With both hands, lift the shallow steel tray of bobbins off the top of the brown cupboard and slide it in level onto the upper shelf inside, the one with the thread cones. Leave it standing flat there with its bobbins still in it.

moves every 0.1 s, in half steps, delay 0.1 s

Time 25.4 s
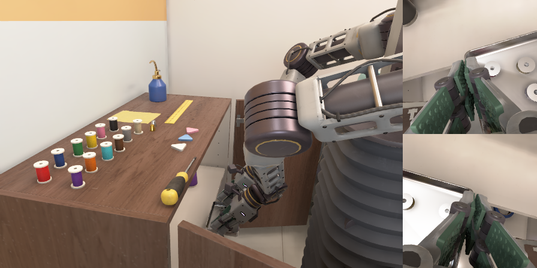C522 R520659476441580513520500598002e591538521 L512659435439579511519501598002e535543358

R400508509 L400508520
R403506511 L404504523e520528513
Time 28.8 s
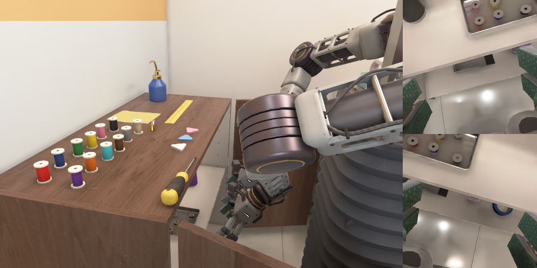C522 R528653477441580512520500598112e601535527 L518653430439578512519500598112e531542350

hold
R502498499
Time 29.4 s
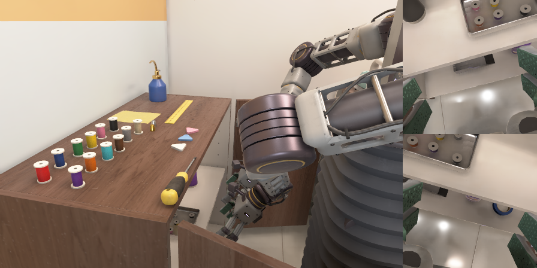C522 R528653477441580512520500598112e601535527 L518653430439579512519500598112e531542350

done
